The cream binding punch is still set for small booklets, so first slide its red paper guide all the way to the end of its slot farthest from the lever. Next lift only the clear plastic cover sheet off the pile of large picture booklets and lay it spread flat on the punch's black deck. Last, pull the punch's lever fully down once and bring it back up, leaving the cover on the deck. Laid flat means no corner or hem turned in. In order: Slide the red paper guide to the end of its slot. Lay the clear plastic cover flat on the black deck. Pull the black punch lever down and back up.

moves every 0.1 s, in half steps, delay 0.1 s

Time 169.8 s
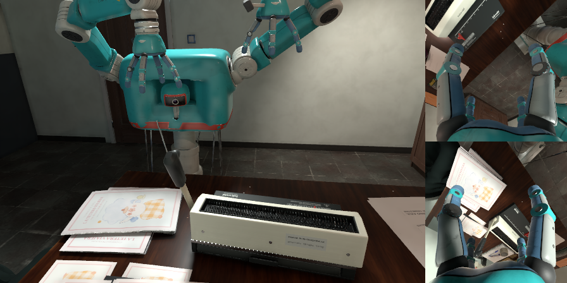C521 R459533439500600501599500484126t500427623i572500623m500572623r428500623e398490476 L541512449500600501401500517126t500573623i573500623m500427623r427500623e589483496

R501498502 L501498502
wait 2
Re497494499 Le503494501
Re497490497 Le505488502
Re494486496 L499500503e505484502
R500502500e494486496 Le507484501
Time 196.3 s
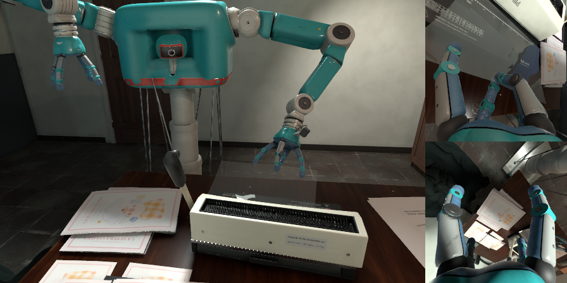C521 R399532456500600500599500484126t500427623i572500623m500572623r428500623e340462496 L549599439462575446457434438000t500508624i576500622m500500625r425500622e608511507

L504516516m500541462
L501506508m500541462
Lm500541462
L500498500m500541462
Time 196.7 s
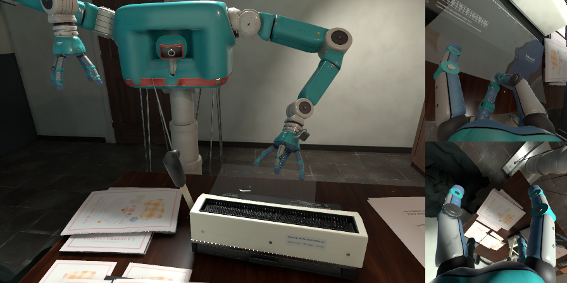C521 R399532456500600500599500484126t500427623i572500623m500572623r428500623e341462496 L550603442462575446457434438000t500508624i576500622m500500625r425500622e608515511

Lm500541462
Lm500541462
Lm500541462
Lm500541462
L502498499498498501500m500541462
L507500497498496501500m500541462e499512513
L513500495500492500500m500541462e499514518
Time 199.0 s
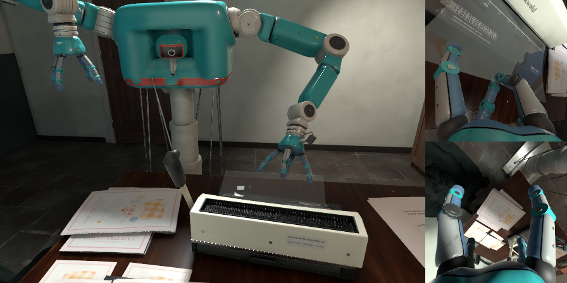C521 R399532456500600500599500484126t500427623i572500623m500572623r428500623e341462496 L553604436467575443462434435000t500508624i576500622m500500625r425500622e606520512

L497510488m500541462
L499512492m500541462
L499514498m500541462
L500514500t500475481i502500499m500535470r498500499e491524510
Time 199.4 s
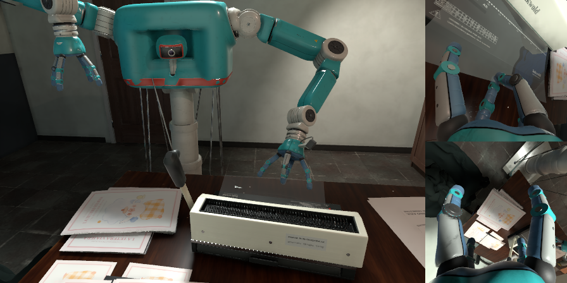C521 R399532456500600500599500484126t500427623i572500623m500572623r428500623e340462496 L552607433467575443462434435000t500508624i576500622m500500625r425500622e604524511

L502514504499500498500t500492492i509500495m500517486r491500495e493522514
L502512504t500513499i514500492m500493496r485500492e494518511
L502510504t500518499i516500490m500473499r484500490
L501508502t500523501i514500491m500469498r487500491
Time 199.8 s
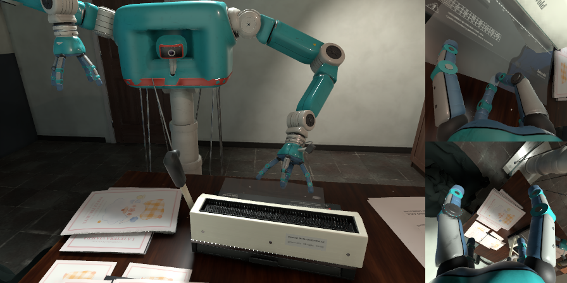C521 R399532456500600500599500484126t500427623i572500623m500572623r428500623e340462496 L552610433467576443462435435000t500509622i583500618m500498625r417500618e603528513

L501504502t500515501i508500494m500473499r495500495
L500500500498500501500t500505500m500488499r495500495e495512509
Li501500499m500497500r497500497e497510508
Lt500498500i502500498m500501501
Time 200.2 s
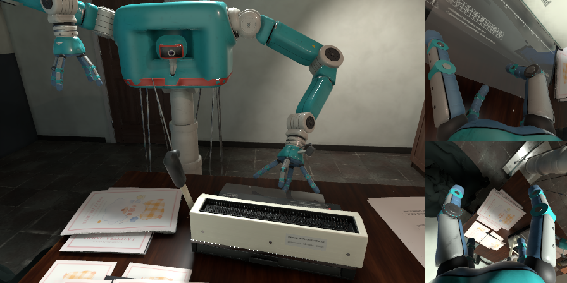C521 R399532456500600500599500484126t500427623i572500623m500572623r428500623e340462496 L552612433467575443462434435047t500531623i595500610m500470622r406500611e602530514

L501498502
Lm500501500
hold
hold
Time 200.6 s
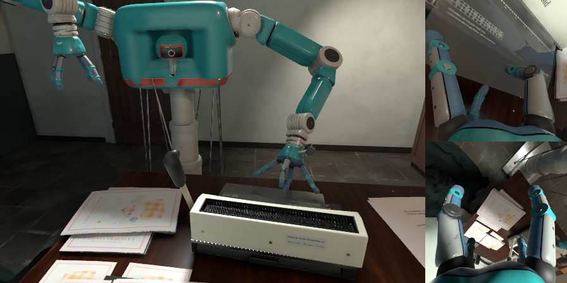C521 R399532456500600501599500484126t500427623i572500623m500572623r428500623e340462496 L552612434467575443462434435044t500529623i595500610m500471623r404500608e602531514

L500498506502500499500
L503494512
L505486517504500498500
L507476521507500495500
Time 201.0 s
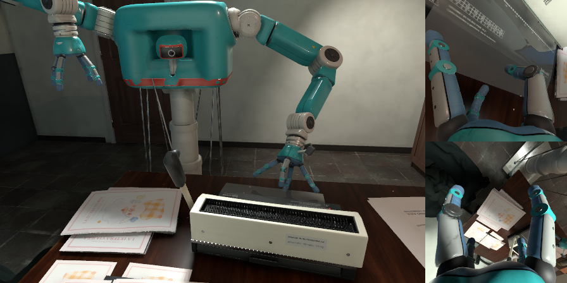C521 R399532456500600501599500484126t500427623i572500623m500572623r428500623e341462496 L552612435467576444462435434044t500529623i595500610m500471623r404500608e603530515

L501458519508500494500
L495440515508502494500
L481426501504504490500
L465422489501508487500e506468474
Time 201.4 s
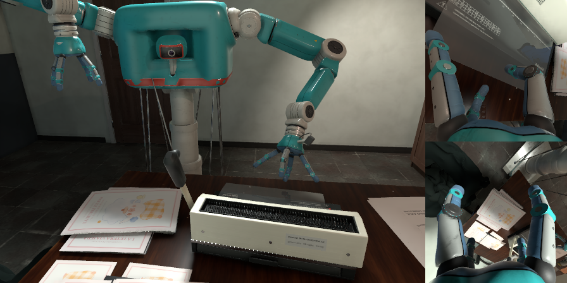C521 R399532456500600500599500484126t500427623i572500623m500572623r428500623e340462496 L553603439470580448459440431044t500529623i595500610m500471623r404500608e606523516

L448426474493512483500e497488462
L436430466485516480500
L429432460481518480500
L427432459481518480500
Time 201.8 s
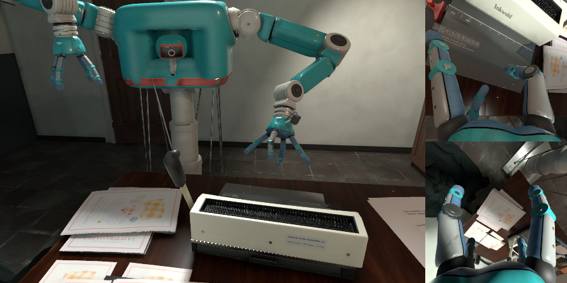C521 R399532456500600500599500484126t500427623i572500623m500572623r428500623e340462496 L543588434476581446446443438044t500529623i595500610m500471623r404500608e606520509

L427434459480518478500
L426434457480518478500
L430440457483520479500
L435448458485522478500
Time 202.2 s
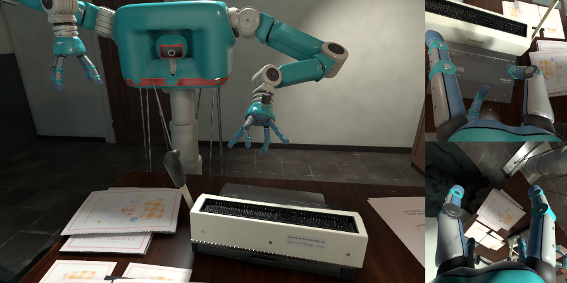C521 R399532456500600500599500484126t500427623i572500623m500572623r428500623e341462496 L527574424481576438430445455044t500529623i595500610m500471623r404500608e598527496

L442460459486524476500
L446468459487526475500
L451474460490526476500
L452478462492526475500
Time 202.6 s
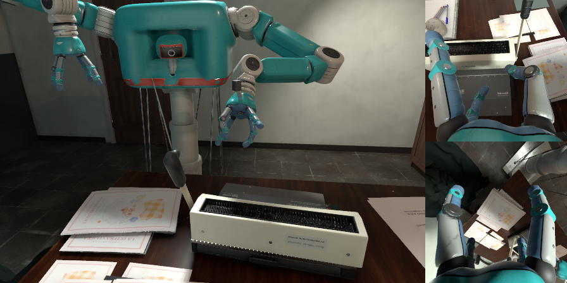C521 R399532456500600500599500484126t500427623i572500623m500572623r428500623e341462496 L514565415482573434415455474044t500529623i595500610m500471623r404500608e589528481

L453480461492526475500
L453480461490528476500
L453480461490528476500
L452478462492526475500
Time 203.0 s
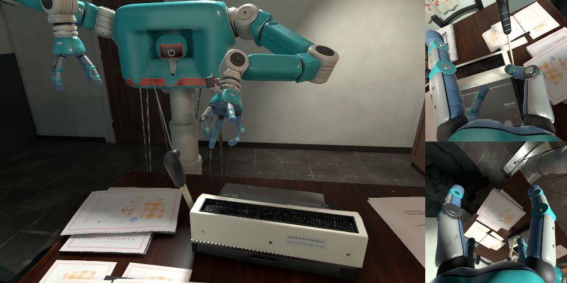C521 R399532456500600500599500484126t500427623i572500623m500572623r428500623e341462496 L503561406482572433404471495044t500529623i595500610m500471623r404500608e580526470

L452478462493526477500
L453480459491526478500
L456484457492524480500
L461488453492520482500
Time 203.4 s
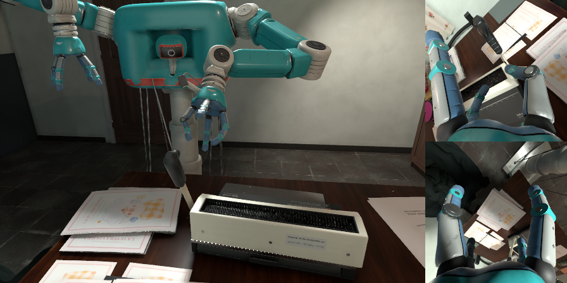C521 R399532456500600500599500484126t500427623i572500623m500572623r428500623e341462496 L493557397482571432402489515044t500529623i595500610m500471623r404500608e570521460

L469496450495514487500
L476504453498508494500
L487504464499502498500
L495502476
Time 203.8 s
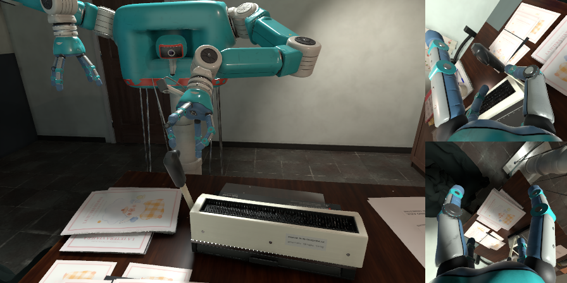C521 R399532456500600500599500484126t500427623i572500623m500572623r428500623e341462496 L485556386481571432404500526044t500529623i595500610m500471623r404500608e561519454

L498500490
hold
L501498502
hold
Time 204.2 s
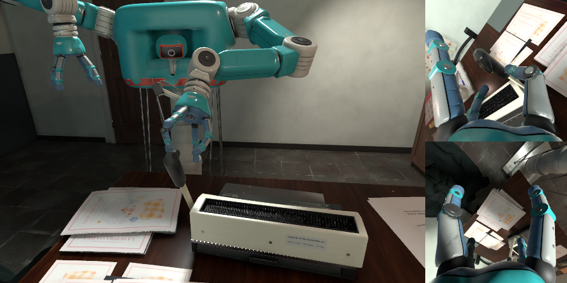C521 R399532456500600501599500484126t500427623i572500623m500572623r428500623e341462496 L484557383481571432404500526044t500529623i595500610m500471623r404500608e558519453

L500498500t500497500m500503500
L496504491t500495499i501500499m500508498r501500501
L492512482t500497500m500503500r500500501
L490522472t500497499m500505499
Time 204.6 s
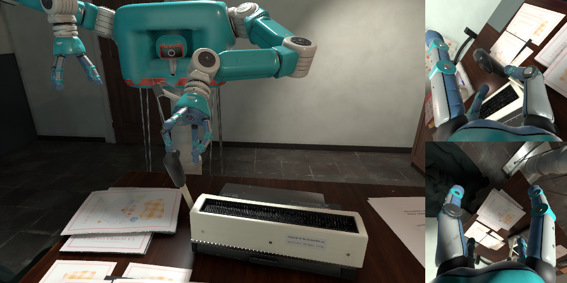C521 R399532456500600500599500484126t500427623i572500623m500572623r428500623e340462496 L484558382481571432403500526039t500526623i595500610m500474623r404500608e558519453

L490530470t500490496i499500500m500514494r504500504
L494526474t500496501i502500498m500503501r501500500
L496516484m500501502r499500499
L497506493t500500502m500499503
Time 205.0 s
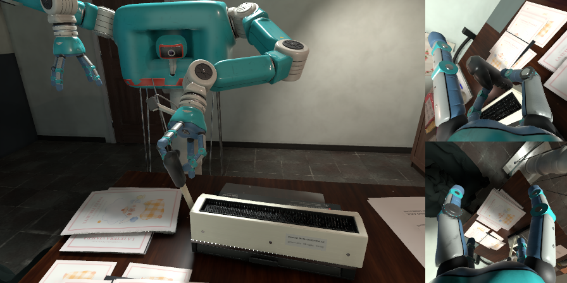C521 R399532456500600501599500484126t500427623i572500623m500572623r428500623e340462496 L482564376482571432403500526022t500519621i592500612m500484620r406500611e552521452

L498502496t500496501m500503501
Lt500495500m500505500
Lt500495500m500505500
Lt500498499m500502499
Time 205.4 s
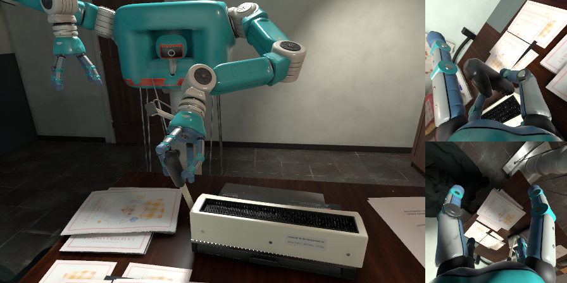C521 R399532456500600501599500484126t500427623i572500623m500572623r428500623e340462496 L482565374481571432404500526021t500517624i593500611m500483623r404500609e551521452

Lt500489494i501500499m500516491r502500502
Lt500480487i499500501m500528480r505500504
Lt500474482i496500503m500534473r505500504
L502494504t500475483i495500504m500533474r505500504
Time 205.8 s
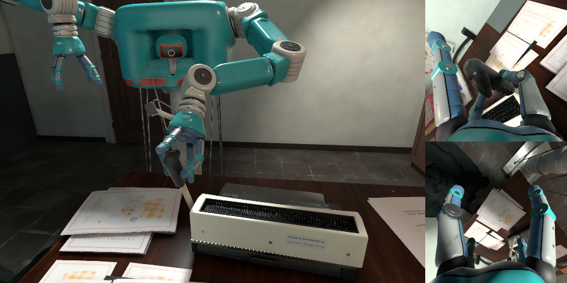C521 R399532456500600501599500484126t500427623i572500623m500572623r428500623e340462496 L482565374481571432404500526017t500515623i593500612m500485622r406500610e551521452

L505490511i495500504m500533475r505500504
L507486521502500499500t500476484i495500504r505500504
L510480535504500498500r506500504
L514474550504500498500
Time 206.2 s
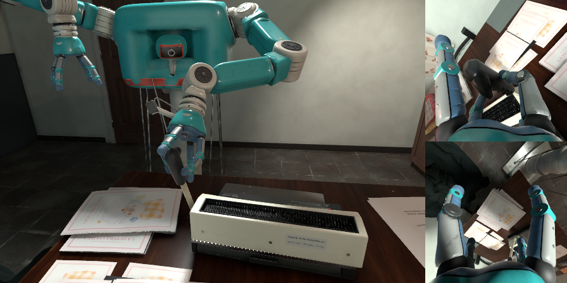C521 R399532456500600501599500484126t500427623i572500623m500572623r428500623e340462496 L482564376481571432404500526016t500515622i587500616m500486622r412500615e552521452

L520474570506500500500r504500502
L524476583508500499500r504500503
L526484593510500498500r505500503
L528494599511500495500
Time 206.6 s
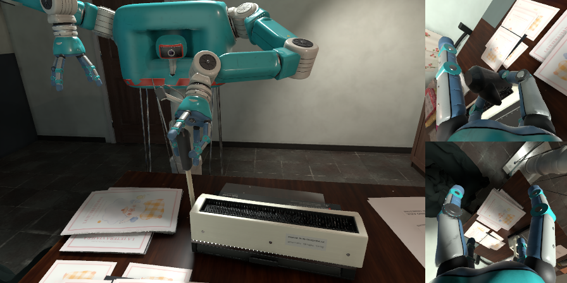C521 R399532456500600501599500484126t500427623i572500623m500572623r428500623e340462496 L486560389482574435404500526016t500515622i585500617m500486622r417500618e561520455

L528508599511500495500r500500499
L526518595510500498500r500500499
L527530591510500498500r501500500
L524538583510500498500r504500502
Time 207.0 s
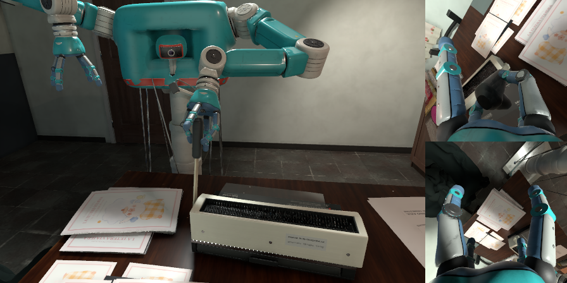C521 R399532456500600501599500484126t500427623i572500623m500572623r428500623e340462496 L491562410484579440404500526016t500515623i585500617m500486622r420500620e570521460

L522544573510500498500e523516523
L518548564509500496500
L517550556509500496500
L514552548508500499500
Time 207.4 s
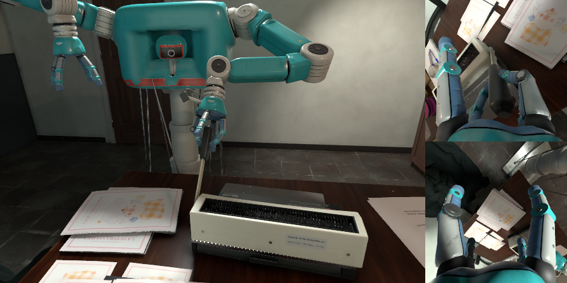C521 R399532456500600501599500484126t500427623i572500623m500572623r428500623e340463496 L496572425485582445404500527016t500515623i585500617m500486622r423500621e575525465

L512550540508500499500
L509546533507500497500
L508542525506500498500
L507536521
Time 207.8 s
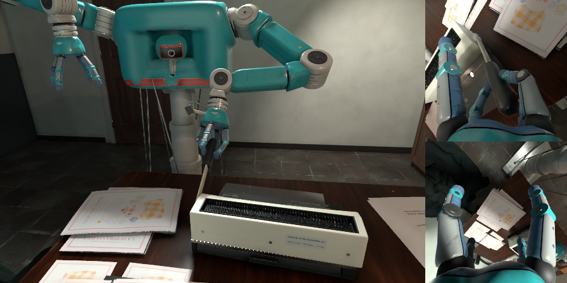C521 R399532456500600501599500484126t500427623i572500623m500572623r428500623e341463496 L498583433486585449404500526016t500515623i585500617m500486622r424500622e577530470

L504530516504500498500
L504526514
L505522511
L504518509t500475483m500531476r501500500
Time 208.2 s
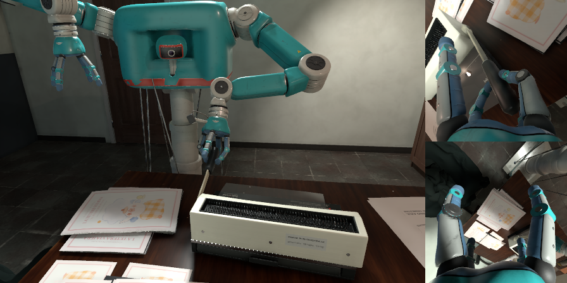C521 R399532456500600501599500484126t500427623i572500623m500572623r428500623e341463496 L499589436487586451404500526016t500515623i585500617m500486622r424500622e577533472

L503516507
hold
L503514507
hold
L502510506
L502490499
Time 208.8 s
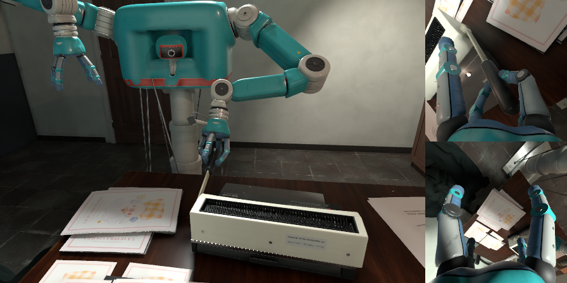C521 R399532456500600500599500484126t500427623i572500623m500572623r428500623e341463496 L499590436486585450404500526016t500515622i585500617m500486622r425500622e577534473

L500466489502500499500
L495444478496500502500
L494434470494500500500
L491430456494500500500
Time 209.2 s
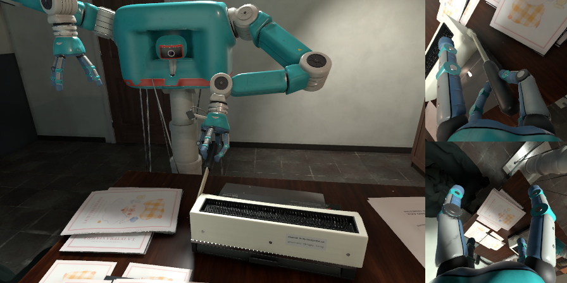C521 R399532456500600501599500484126t500427623i572500623m500572623r428500623e341463496 L498584434486585450403500526016t500515623i585500617m500486622r425500622e577531470

L487426443492500501500
L484428429490500502500
L479434418488500503500
L477444408488500503500
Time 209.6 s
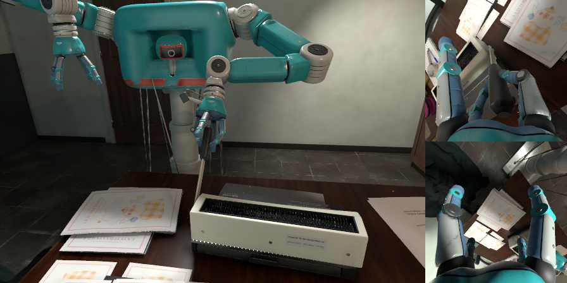C521 R399532456500600500599500484126t500427623i572500623m500572623r428500623e341463496 L495569422485582445404500526016t500515623i585500617m500486622r425500622e574524464

L475456402488500503500
L474470396488500503500
L474484396488500503500
L475498402488500503500
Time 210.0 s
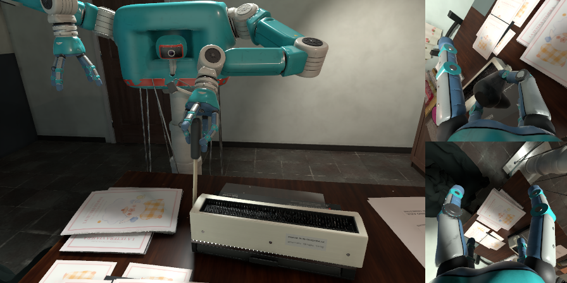C521 R399532456500600500599500484126t500427623i572500623m500572623r428500623e341463496 L489560402483578439404500526016t500515623i585500617m500486622r425500622e567519457

L477508414490500502500
L482514430490500502500
L485516443
L489514459494502502500
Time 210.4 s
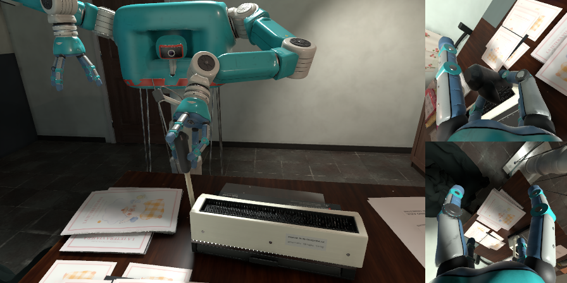C521 R399532456500600500599500484126t500427623i572500623m500572623r428500623e341463496 L484561383482573434403500526016t500515623i585500617m500486622r425500622e557520453

L492510471494500502500
L494508481
L496504486496500500500
hold
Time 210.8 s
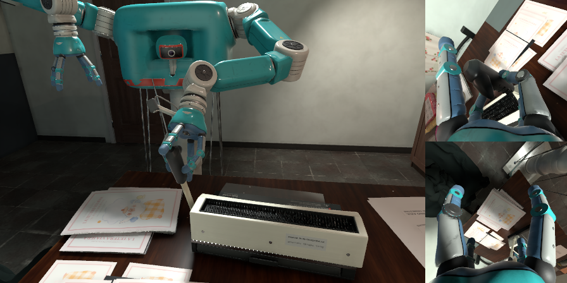C521 R399532456500600501599500484126t500427623i572500623m500572623r428500623e341463496 L482564376482572433403500526016t500515623i585500617m500486622r425500622e552521452

hold
hold
L499498498
L498500496t500480487m500525484
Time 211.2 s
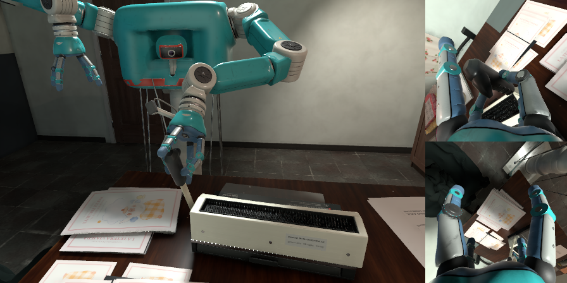C521 R399532456500600501599500484126t500427623i572500623m500572623r428500623e341463496 L482565375482571432404500526016t500515623i585500617m500486622r425500622e551521452

Lt500493497m500509496
Lt500501500m500499500
Lt500502500m500499500
Lt500503500m500498500
Lt500504500m500497500
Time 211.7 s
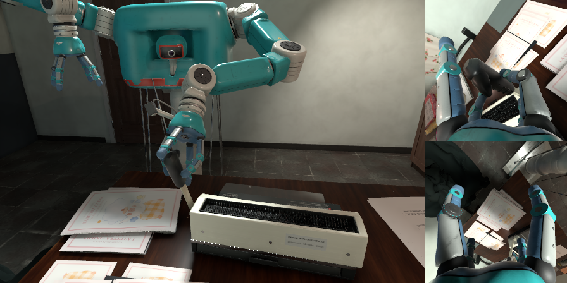C521 R399532456500600501599500484126t500427623i572500623m500572623r428500623e341463496 L482565374482571432404500526021t500518623i585500617m500484622r425500622e551521452

Lt500506500i505500496m500493500r490500495
Lt500504500r486500492
Li506500495r488500493
Lt500501500i508500494m500498501r490500493
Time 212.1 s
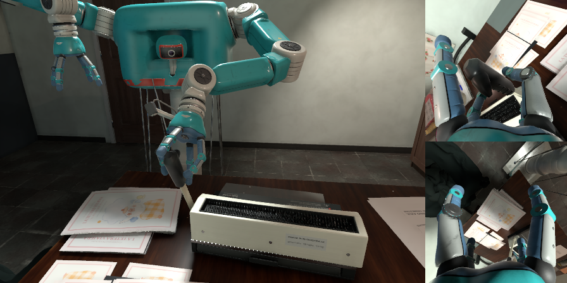C521 R399532456500600501599500484126t500427623i572500623m500572623r428500623e341463496 L482565374482571432404500526032t500523623i588500615m500478622r415500617e551521452

L501496502t500505500m500495501r492500495
L502492506i505500496m500495500r494500496
L504484514t500504500m500495500r495500496
L507470527t500502500
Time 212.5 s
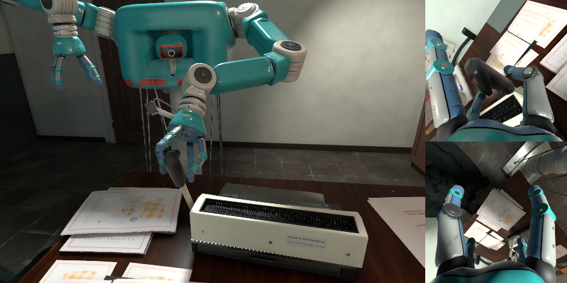C521 R399532456500600501599500484126t500427623i572500623m500572623r428500623e341463496 L482564375482571432404500526042t500528623i596500609m500473623r405500610e552521452

L511456541
L515444552r498500498
L516438560r497500497
L516440558
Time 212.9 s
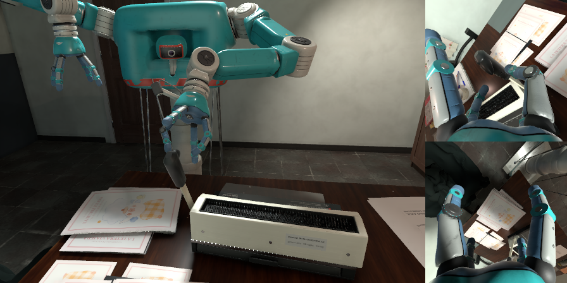C521 R399532456500600501599500484126t500427623i572500623m500572623r428500623e341463496 L485555384482570431404500526044t500529623i596500609m500471623r406500611e558518453

L514448548
L509460537
L506472526
L503484512
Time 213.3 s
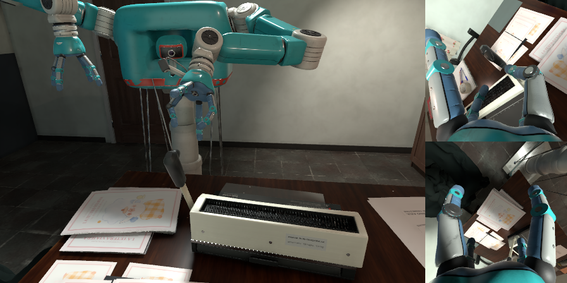C521 R399532456500600501599500484126t500427623i572500623m500572623r428500623e341463496 L487545393482570431404500526044t500529623i596500609m500471623r406500610e565514454

hold
hold
L501498502
hold
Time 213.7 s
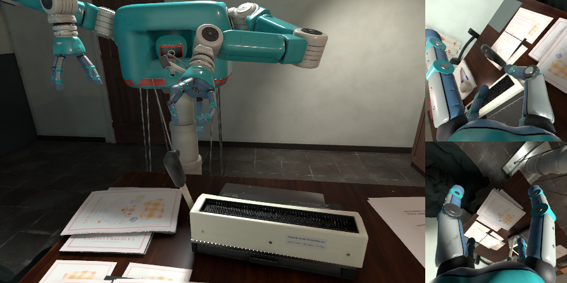C521 R399532456500600501599500484126t500427623i572500623m500572623r428500623e341463496 L487544394482571432404500526044t500529623i596500609m500471623r406500610e565513454

hold
hold
hold
hold
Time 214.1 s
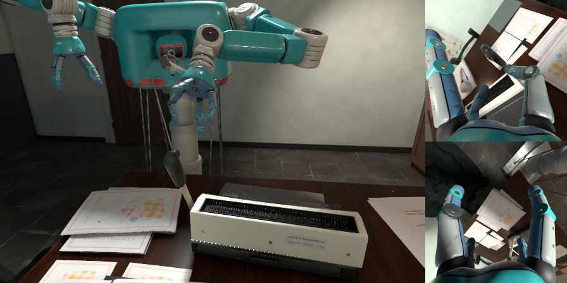C521 R399532456500600501599500484126t500427623i572500623m500572623r428500623e341463496 L487544394482571432404500526044t500529623i596500609m500471623r406500610e565513454

done
